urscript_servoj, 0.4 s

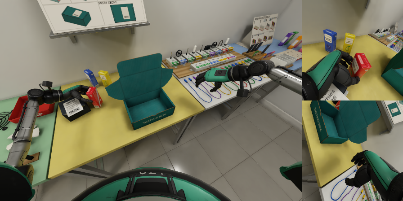R joints 40 75 -43 108 90 -47 -44, 499 -286 1012, 30 -8 -95, 48 88 8, 60, tips 15 10 124, 21 85 126, 4 84 125, -13 84 122, -27 87 109. L joints 12 34 14 78 84 -72 -5, 504 346 936, 0 -78 -63, -100 0 1, 51, tips 14 -13 124, 21 -79 126, 4 -80 125, -12 -73 121, -27 -76 109. Torso joints 340. Base. Head 0 48. Camera 97 0 1392, 64 0 -77, 0 -100 0
servoj([0.7057, 1.3007, -0.7489, 1.8814, 1.5757, -0.8201, -0.7662]) # right
rq_move(97) # right
set_thumb([0.015, 0.010, 0.124]) # right
set_index([0.021, 0.085, 0.126]) # right
set_middle([0.004, 0.084, 0.125]) # right
set_ring([-0.013, 0.084, 0.122]) # right
set_little([-0.027, 0.087, 0.109]) # right
servoj([0.2139, 0.5886, 0.2448, 1.3648, 1.4725, -1.2547, -0.0954]) # left
rq_move(120) # left
set_thumb([0.014, -0.013, 0.124]) # left
set_index([0.021, -0.079, 0.126]) # left
set_middle([0.004, -0.080, 0.125]) # left
set_ring([-0.012, -0.073, 0.121]) # left
set_little([-0.027, -0.076, 0.109]) # left
set_torso([0.340])
set_base([0.000, 0.000, 0.0000])
set_head([-0.0011, 0.8390])

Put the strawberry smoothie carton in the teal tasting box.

rq_move(96) # right
set_middle([0.004, 0.085, 0.125]) # right
set_little([-0.027, 0.086, 0.109]) # right
servoj([0.2245, 0.6285, 0.2638, 1.4223, 1.4813, -1.2933, -0.0181]) # left
rq_move(159) # left
set_thumb([0.016, -0.026, 0.123]) # left
set_index([0.021, -0.071, 0.125]) # left
set_middle([0.004, -0.074, 0.124]) # left
set_little([-0.027, -0.075, 0.109]) # left
set_base([0.000, 0.000, 0.0001])
